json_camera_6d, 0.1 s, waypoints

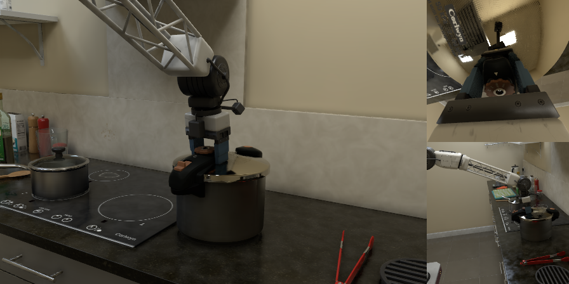R -9 31 937, 7 95 30, 78 14 -62, 62. Camera 421, 2 -98 -20
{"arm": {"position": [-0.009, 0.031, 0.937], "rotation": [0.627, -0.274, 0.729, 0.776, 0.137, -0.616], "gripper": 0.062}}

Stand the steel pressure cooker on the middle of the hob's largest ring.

{"arm": {"position": [0.030, -0.012, 0.974], "rotation": [0.628, -0.028, 0.777, 0.772, 0.143, -0.619], "gripper": 0.051}}
